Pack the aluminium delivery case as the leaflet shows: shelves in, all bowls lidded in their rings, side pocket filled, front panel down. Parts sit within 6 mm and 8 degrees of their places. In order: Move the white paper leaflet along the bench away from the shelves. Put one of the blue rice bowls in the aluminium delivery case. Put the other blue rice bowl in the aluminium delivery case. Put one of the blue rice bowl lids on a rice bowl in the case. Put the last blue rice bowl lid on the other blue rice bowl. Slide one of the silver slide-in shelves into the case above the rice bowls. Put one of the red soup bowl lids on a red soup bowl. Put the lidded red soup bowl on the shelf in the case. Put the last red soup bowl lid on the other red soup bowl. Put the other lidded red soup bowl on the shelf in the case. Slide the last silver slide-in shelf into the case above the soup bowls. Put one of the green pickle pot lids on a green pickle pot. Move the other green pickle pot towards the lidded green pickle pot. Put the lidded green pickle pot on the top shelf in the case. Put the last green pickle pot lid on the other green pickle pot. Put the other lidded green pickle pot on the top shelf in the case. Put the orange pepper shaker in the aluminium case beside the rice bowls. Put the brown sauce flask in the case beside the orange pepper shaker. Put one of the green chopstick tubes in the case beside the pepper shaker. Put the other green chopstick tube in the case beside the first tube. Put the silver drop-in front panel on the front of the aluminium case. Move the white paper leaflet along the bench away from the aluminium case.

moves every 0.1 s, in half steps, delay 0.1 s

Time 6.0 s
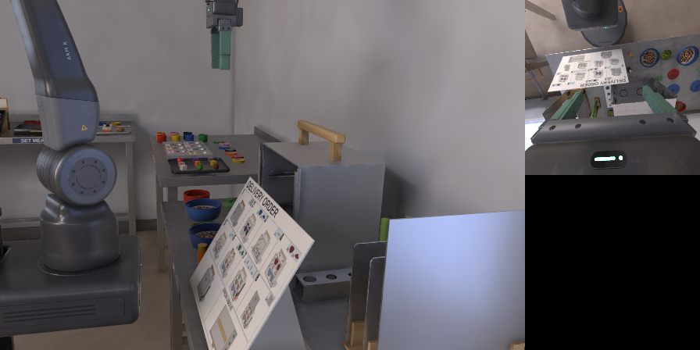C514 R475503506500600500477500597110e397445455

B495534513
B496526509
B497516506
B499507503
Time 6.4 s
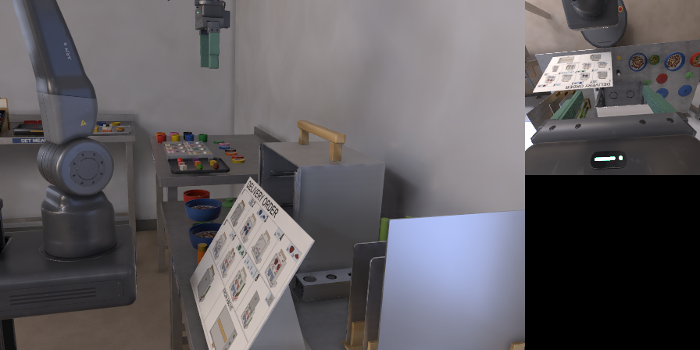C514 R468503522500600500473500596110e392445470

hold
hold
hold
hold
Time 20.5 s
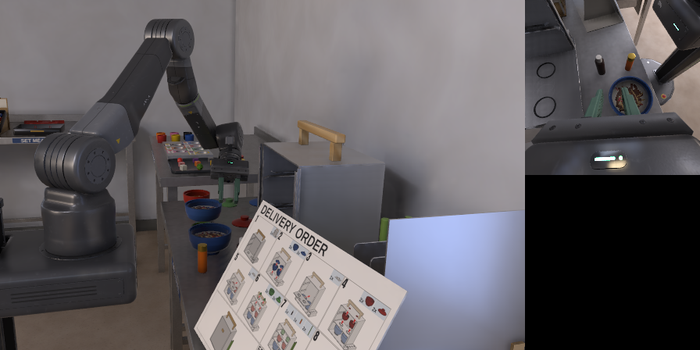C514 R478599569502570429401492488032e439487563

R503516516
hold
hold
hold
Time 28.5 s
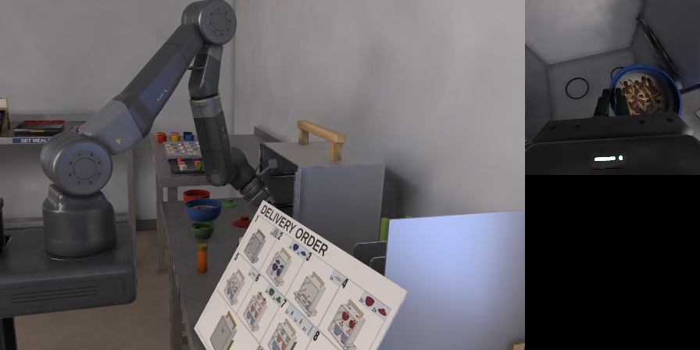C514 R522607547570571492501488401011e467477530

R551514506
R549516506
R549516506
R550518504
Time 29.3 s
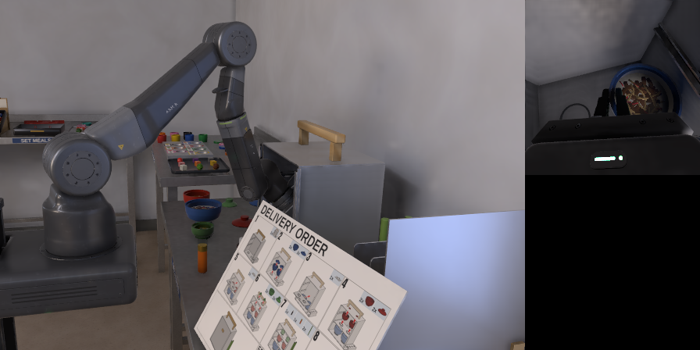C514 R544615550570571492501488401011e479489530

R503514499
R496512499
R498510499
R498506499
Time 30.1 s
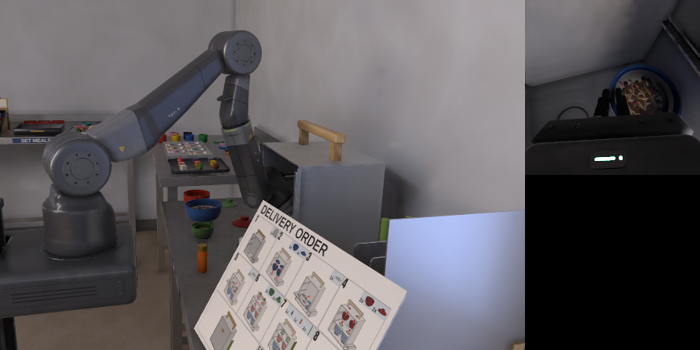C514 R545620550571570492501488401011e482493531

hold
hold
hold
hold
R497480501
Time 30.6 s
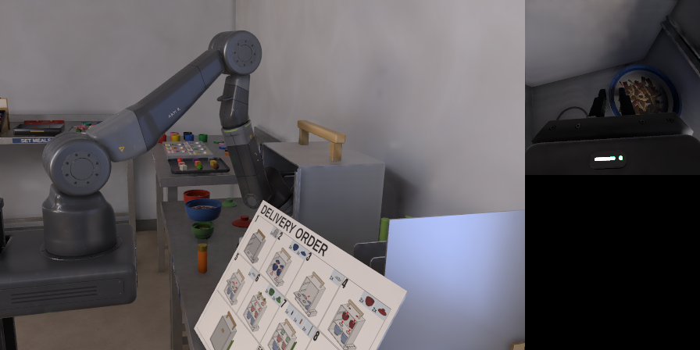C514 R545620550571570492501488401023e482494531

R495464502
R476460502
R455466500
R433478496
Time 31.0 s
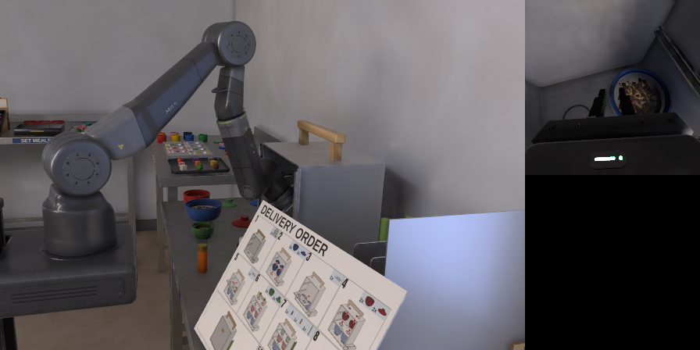C514 R542613551571570492501488401023e478489530

R420492491
R416500492
R414500491
R413498493
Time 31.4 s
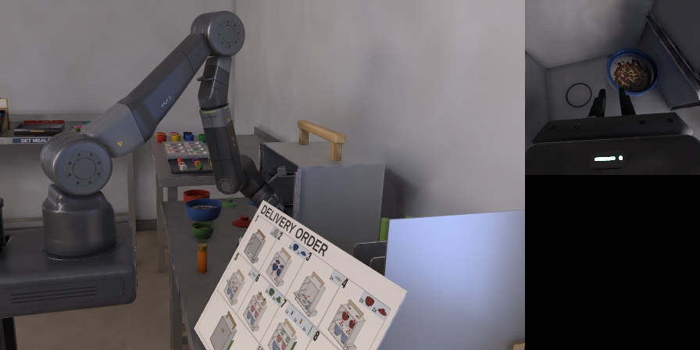C514 R525612549571570492501488401023e472483533

R415500493
R418500497
R422498503499498502500
R437496519502494501500
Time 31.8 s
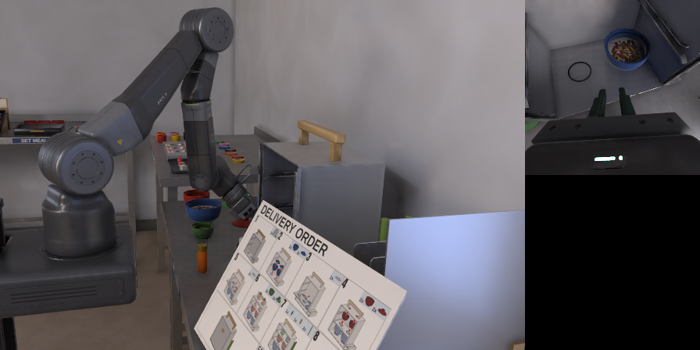C514 R507611549571570492501488401023e465481538

R452494535504490501500
R460492545506490502500
R459492546506490502500
R458492548506488502500
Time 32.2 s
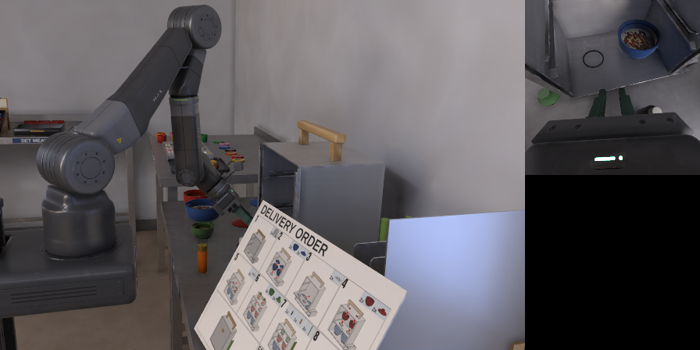C514 R496610557571571499508491401023e457479544

R457492550506488502500
R459492546506490500500
R460492545508490501500
R456490549507488503500
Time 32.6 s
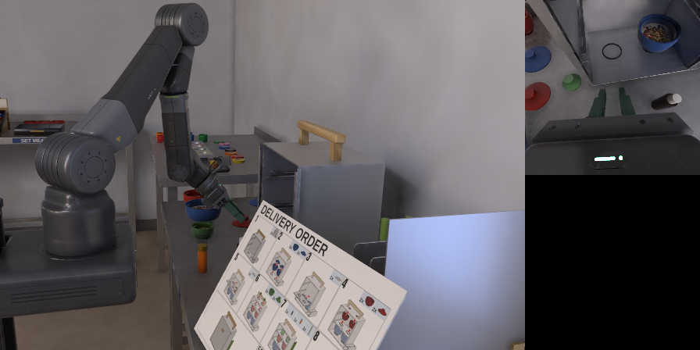C514 R487609568570571508516495401023e449478549

R453490555506486502500
R455492551506488502500
R459492546506488502500
R460490543506488500500
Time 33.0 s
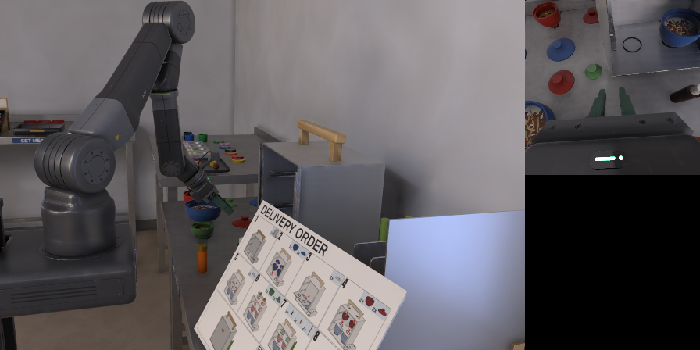C514 R477607579567572517525500403023e440476552

R460490543506490500500
R460492545506490502500
R459492546506488502500
R458492548507488503500
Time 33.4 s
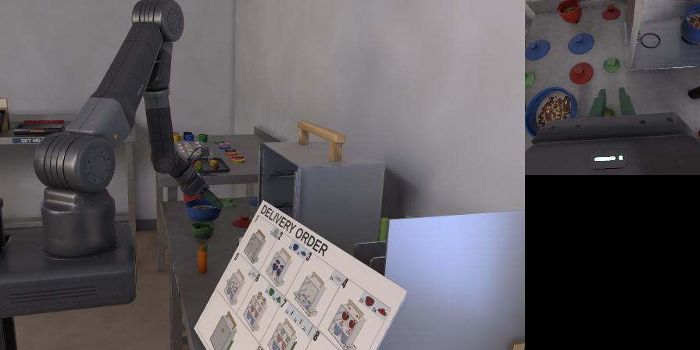C514 R469606589565571526533504406023e433475554

R456490549507488503500
R452490553506488500500
R452490554506488500500
R459492546506488502500
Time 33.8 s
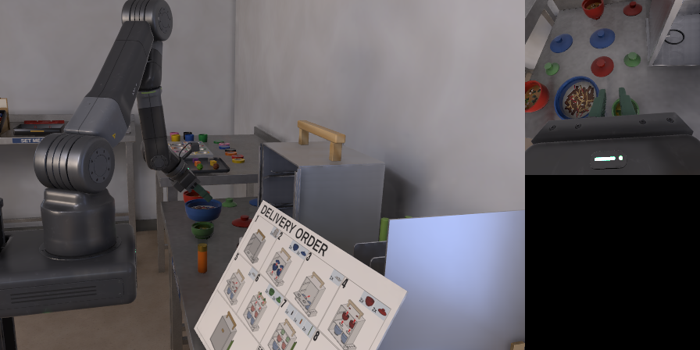C514 R459604601562570535541509409023e426475556

R470494534506490502500
R485496518
hold
hold
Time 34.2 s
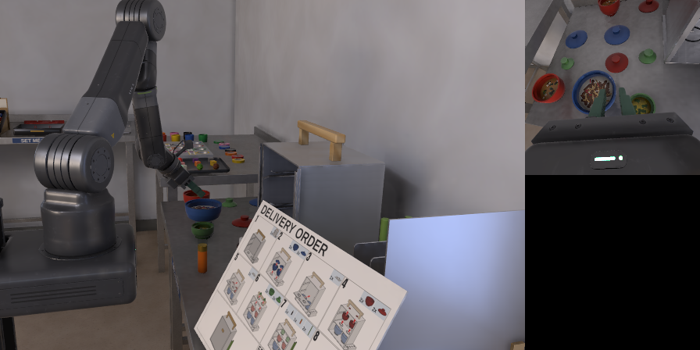C514 R453603608559570540546512412023e422475558

hold
R499498497
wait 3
R511510504500500500509
R522524510
R530534516
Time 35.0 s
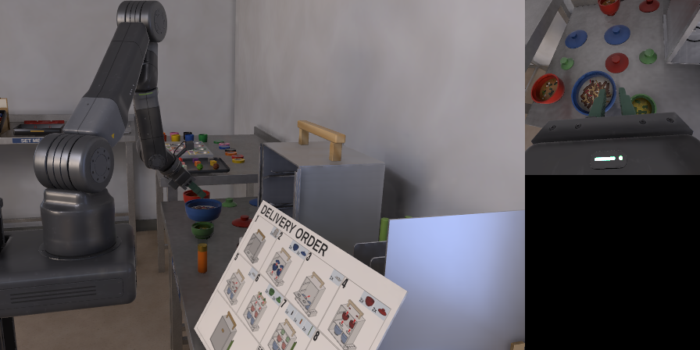C514 R455605608559570540546512412023e423476558

R530536516
R526540516
R518544513
R508540507
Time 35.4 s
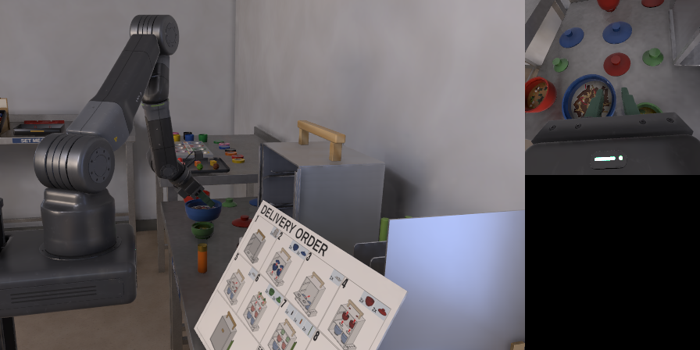C514 R461613612559570540546512412032e429483564

R501534503
R497526501
R497520501
R498510499
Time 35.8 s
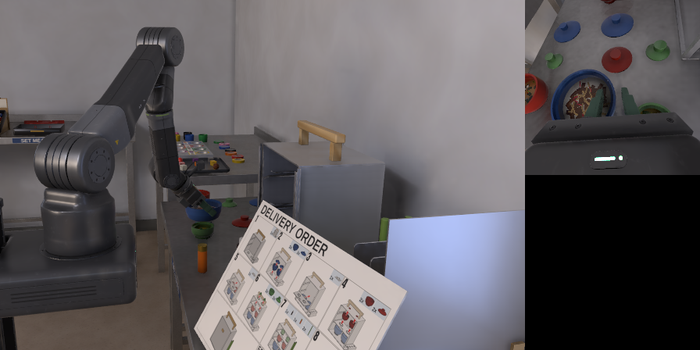C514 R461621614559570540546512412032e431490568

hold
hold
R499498497500500500468
hold
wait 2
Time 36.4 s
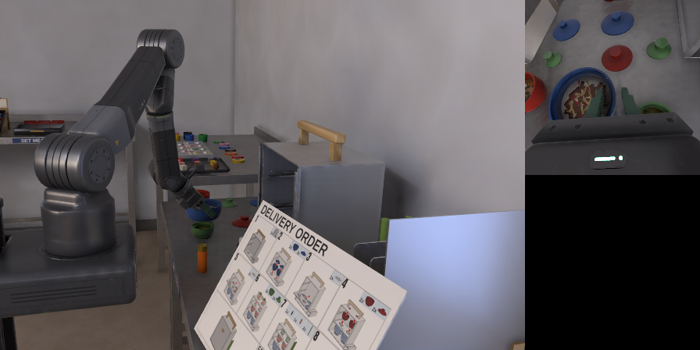C514 R461622614559570540546512412032e431492569

R501500498
hold
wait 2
R501482498
R503464493502502501500
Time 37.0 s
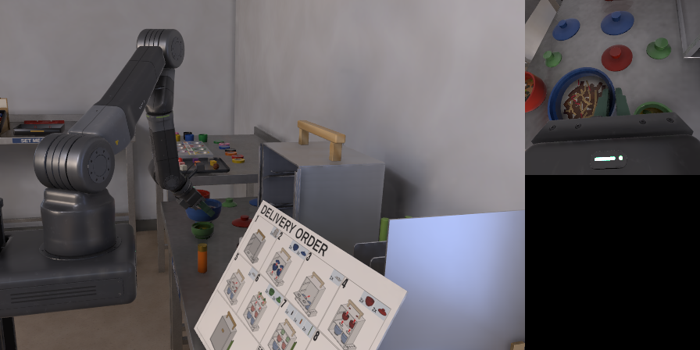C514 R461621613559570540546511412011e431492569

R513448471502510501500
R524442443503520499500
R530446421503526499500
R530454409502530501500
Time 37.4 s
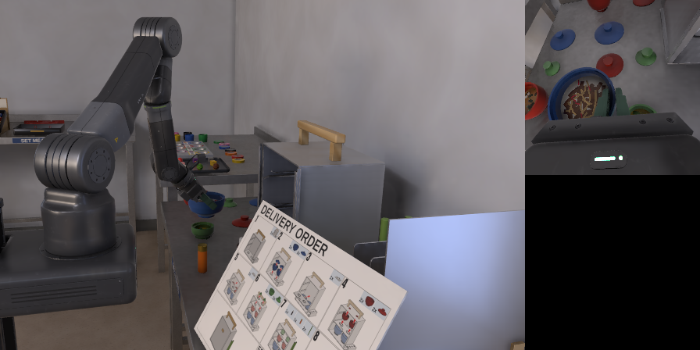C514 R464612607562570535539511409011e430483563

R526462403502532501500
R524470398503534499500
R524480396501536498500
R525488394500536500500
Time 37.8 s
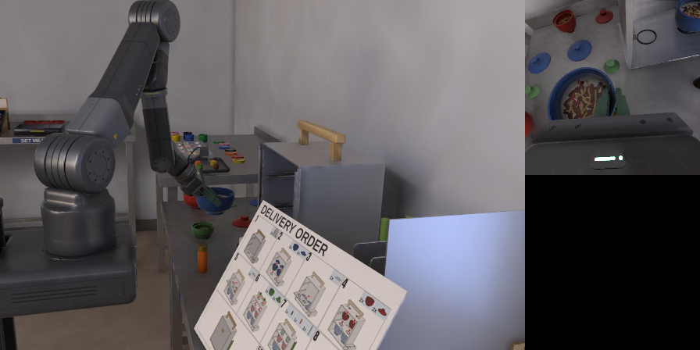C514 R470605587568570520517512402011e431475555

R530496394502534501500
R535500396503534499500
R542502400501536498500
R550502408500536500500
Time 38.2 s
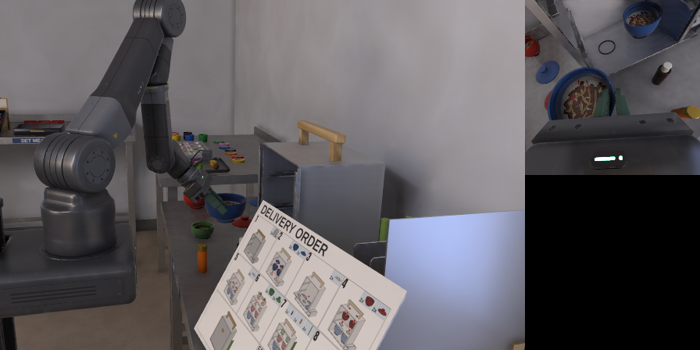C514 R477604564571570502491512401011e436473550

R558498419502534501500
R561494435503532499500
R550490457501524498500
R537488476501516498500
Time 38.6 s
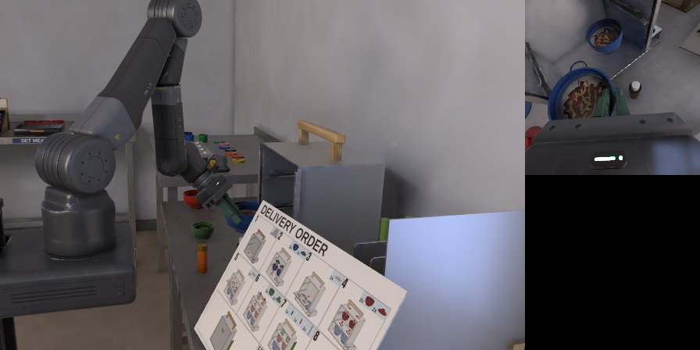C514 R489604547569571484466512407011e446473545

R519490488
R506494496503504499500
hold
hold
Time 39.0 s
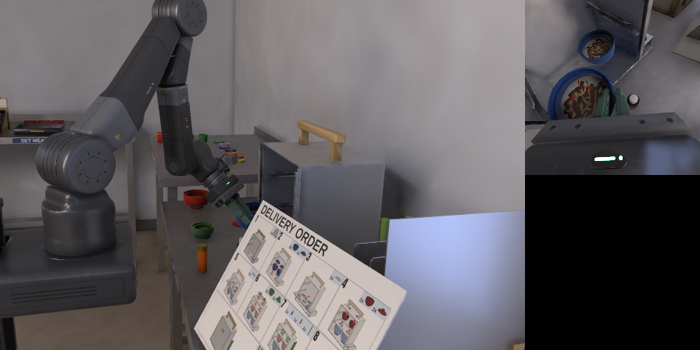C514 R495603544567571478459511410011e448472542

hold
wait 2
R514502503501500496500
R531508509
R544512514503500499500
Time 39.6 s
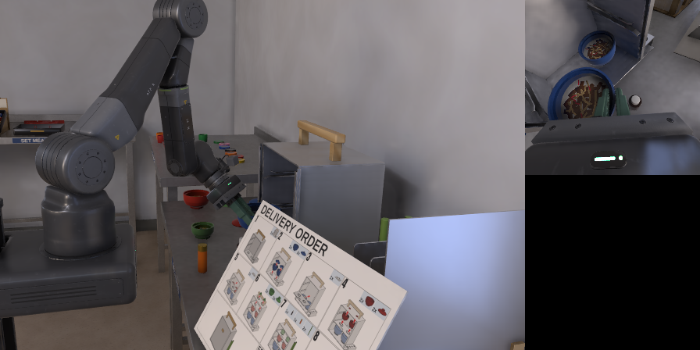C514 R497604544568570478459512410011e449473543

R549512517
R549512517
R549514517
R549514518
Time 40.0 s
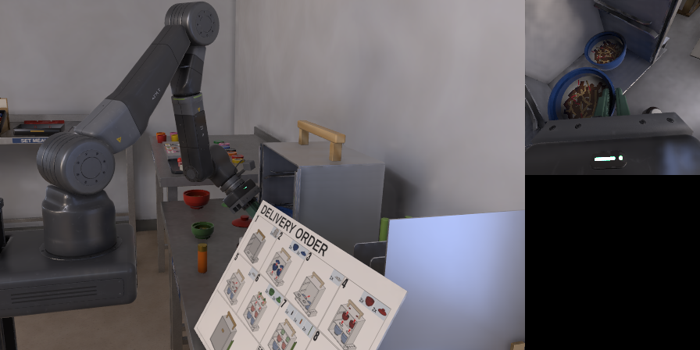C514 R508607548568570478458512410011e456477543

R549514518
R546516520
R546516520
R546516520
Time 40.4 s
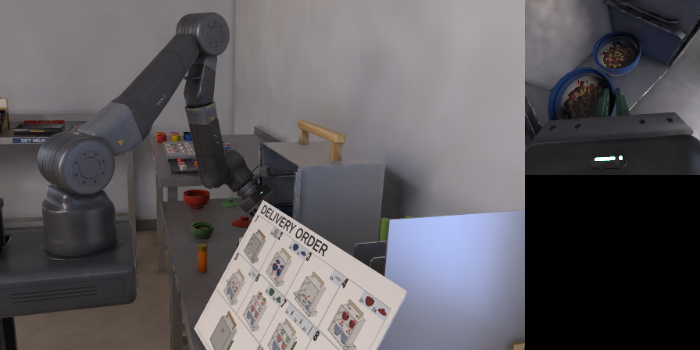C514 R518612553568570478458512410011e462483544

R544516519
R539514517
R531512514
R516510508
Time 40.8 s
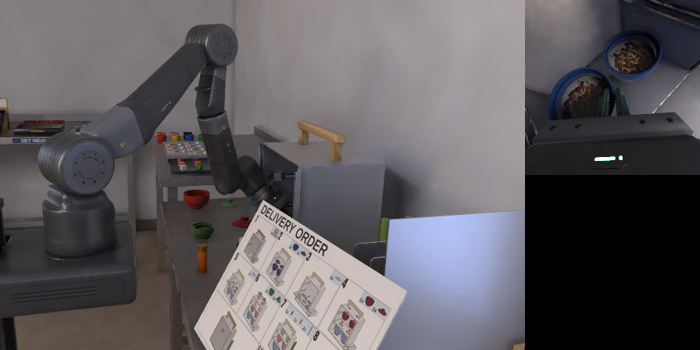C514 R528616557568570478458512410011e467489545

R504512501
R498512499
R499512497
hold
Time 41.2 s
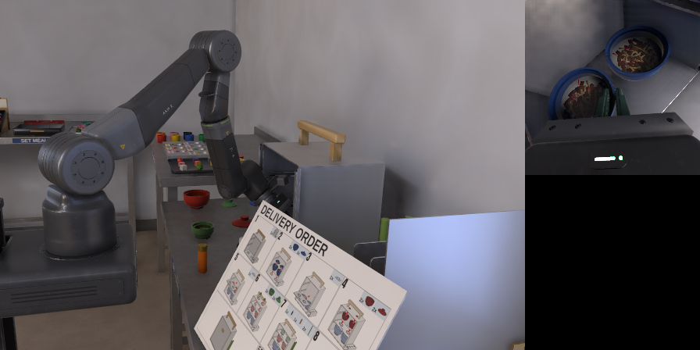C514 R529620557568570478459512410011e469493547

hold
R500500500500500500512
hold
hold
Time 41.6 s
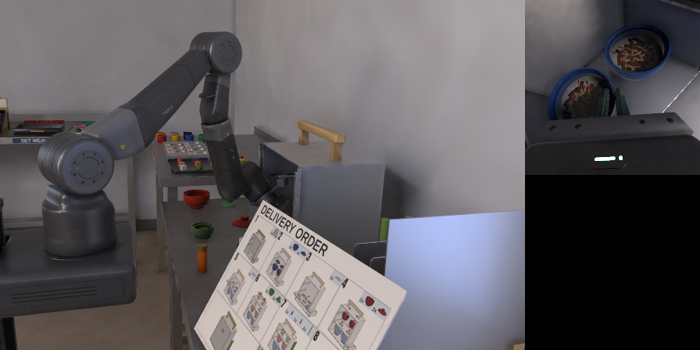C514 R529620557568570478459512410011e470494547

hold
R499500497
hold
hold
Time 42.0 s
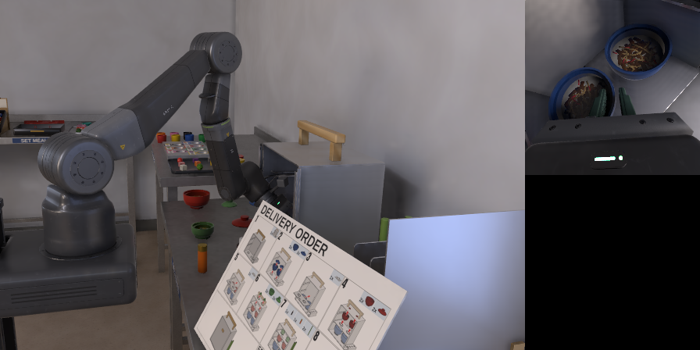C514 R529620558568570478459512410023e470494547

R498482495
R492464493
R472458494
R453466495
R432480498
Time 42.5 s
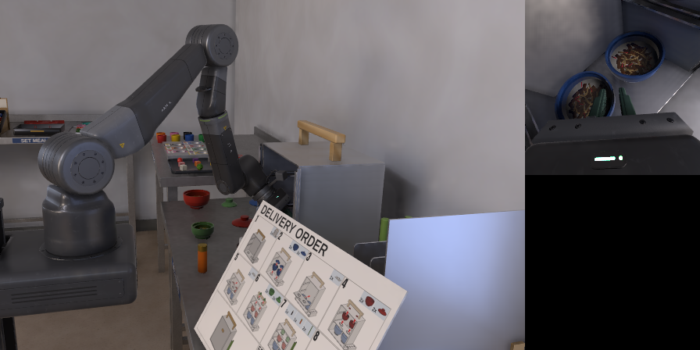C514 R527614557568570479459512410023e466488545

R417494499
R413498499
R413500503500498500500
R414502523495484507500
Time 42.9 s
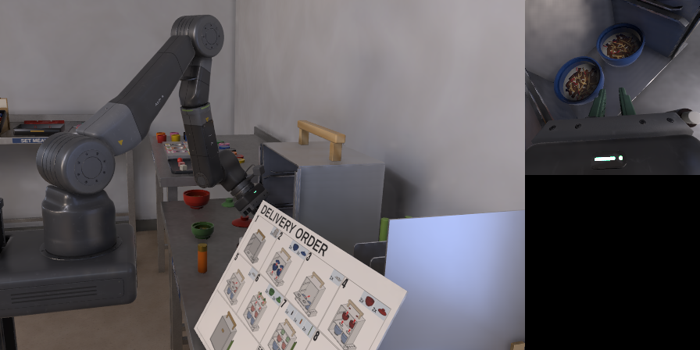C514 R511612557568570479459512410023e457484549

R418504546493470512500
R432504573492460514500
R447504593492456514500
R462502605493456512500
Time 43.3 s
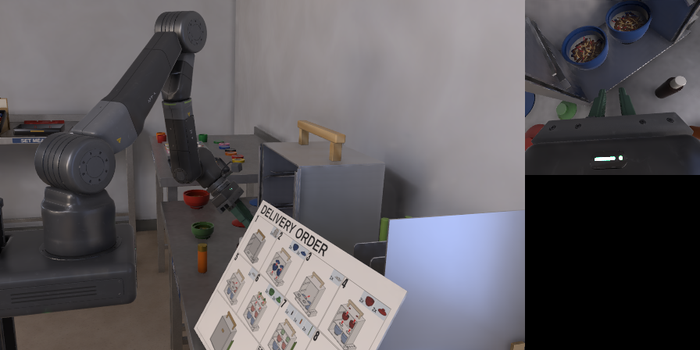C514 R493613567566574489477506403023e446481554

R476500609497456507500
R488500611500460504500
R496500612501464503500
R502498614501466498500
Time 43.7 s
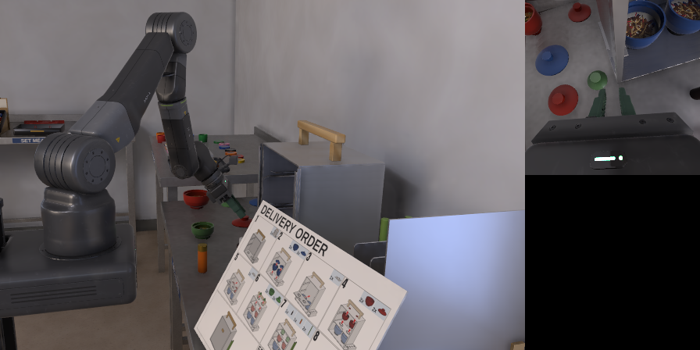C514 R488613591562578507508502400023e440482558

R506496614501468496500
R509498611504470495500
R511496611505470493500
R516498611504472491500
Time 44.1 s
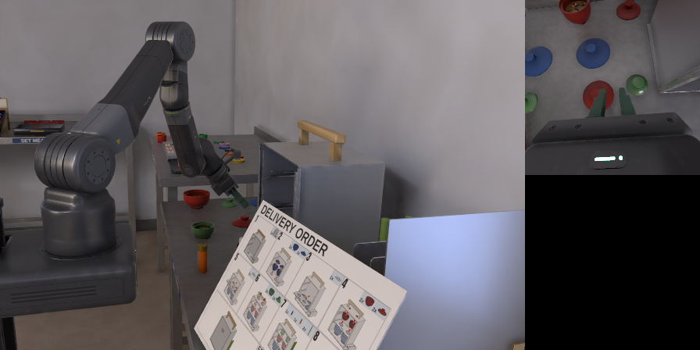C514 R489614616560577522532502405023e439488564

R516498611504474489500
R516498611505476487500
R516496611505478487500
R514498610506478485500
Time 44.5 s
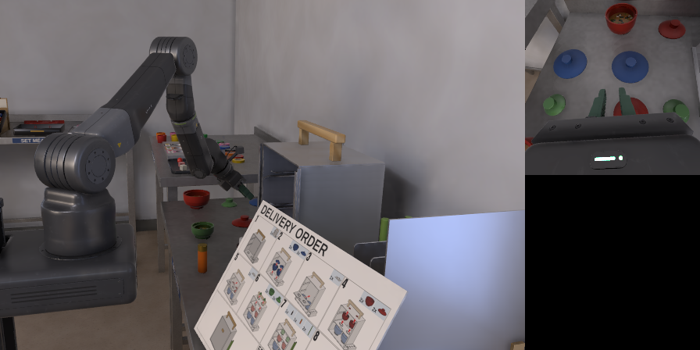C514 R492614641560571536550501414023e440498570

R512498609508480484500
R512496605511484483500
R512492599515490484500
R510492576513496488500
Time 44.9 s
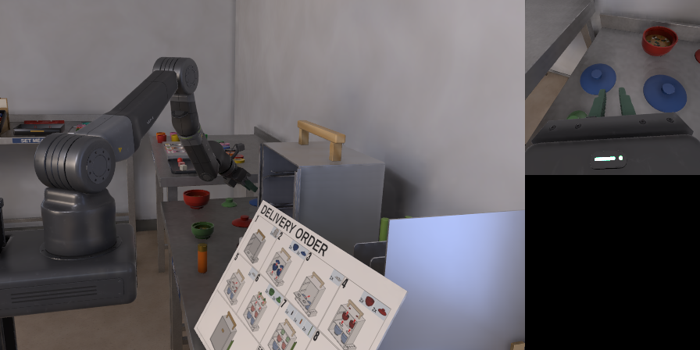C514 R495614665562562548562498422023e440511577

R506494552512498492500
R502494524
hold
hold
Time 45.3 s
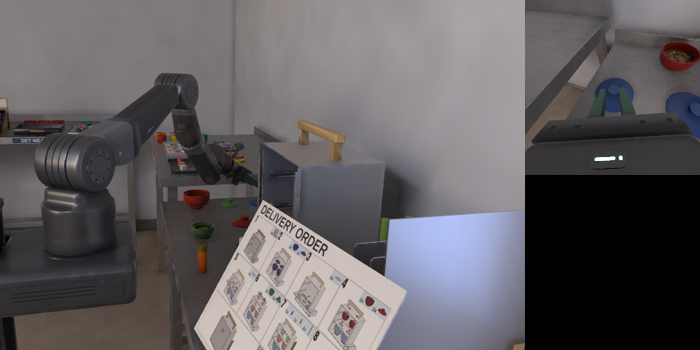C514 R496613678564555554564500423023e439520581

R501498498
hold
hold
hold
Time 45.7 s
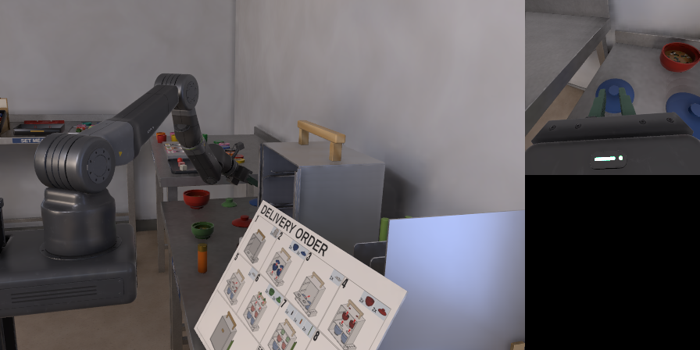C514 R496613678564554554564500423023e439521581

R507510503500502500527
R515522510
R518528513
R520526514
R520526514
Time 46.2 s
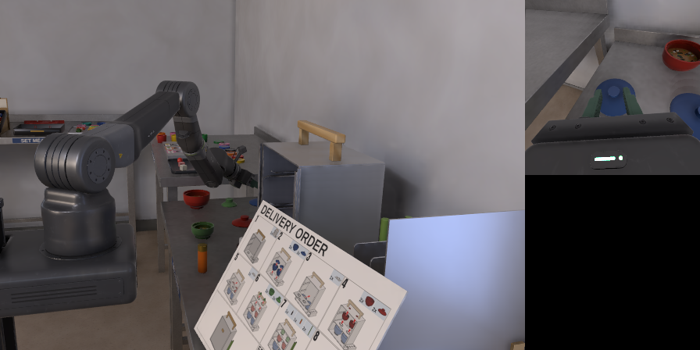C514 R499617680565555553563500423048e440527582

R518528513
R515526512
R512522509
R511520506
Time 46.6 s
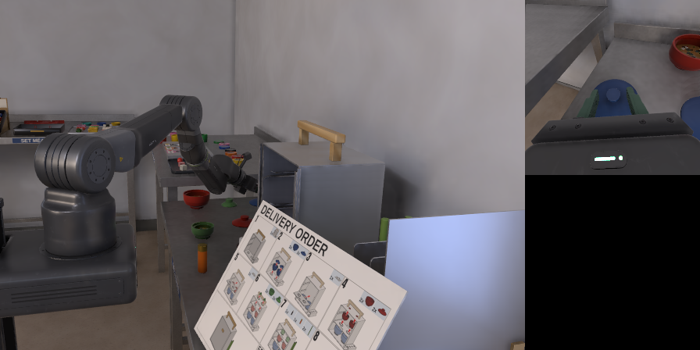C514 R504624683565555553563500423050e441537584

R507518505
R504510501
hold
hold
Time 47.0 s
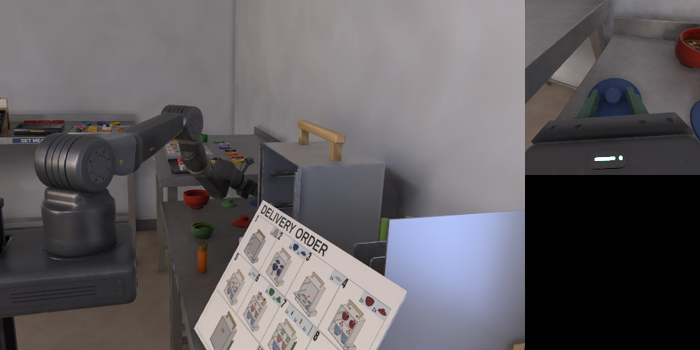C514 R505628685565555553563500423050e442543584

hold
R499496497500500500460
R499496497500500500460
R499496497501500498460
hold
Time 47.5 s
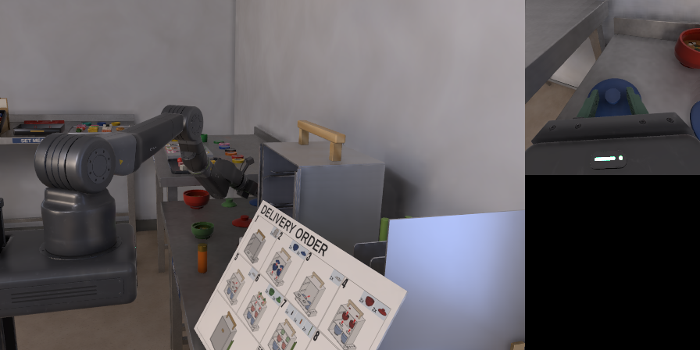C514 R506628685565555553563500423050e442543584

R499498497500500500465
hold
hold
hold
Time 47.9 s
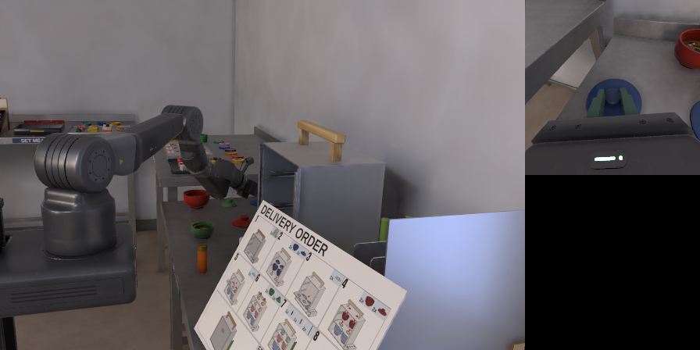C514 R506628685565554553563500423028e442543584

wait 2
R498480495
R495462490
R488450470
R481454448502504501500
